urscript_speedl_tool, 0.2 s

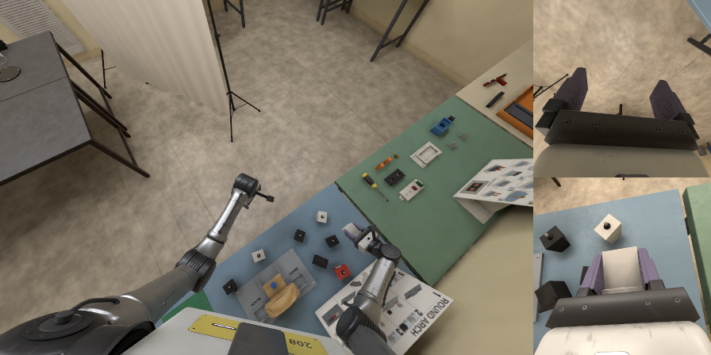R 402 876 85, -50 58 65, 79 0 61, 45. L -74 819 232, 3 100 0, -53 2 -85, 94. Base. Head 10 68. Camera 1803, 0 93 37, 100 0 0

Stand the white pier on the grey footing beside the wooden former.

speedl(in_tool([0.028, -0.151, -0.031, 0.59, 0.00, -0.39]), a=5) # right
rq_move(160) # right
speedl(in_tool([0.000, 0.000, 0.000, 0.00, 0.00, 0.00]), a=5) # left
rq_move(0) # left
set_base([0.000, 0.000, 0.00])
set_head([0.00, 0.00])
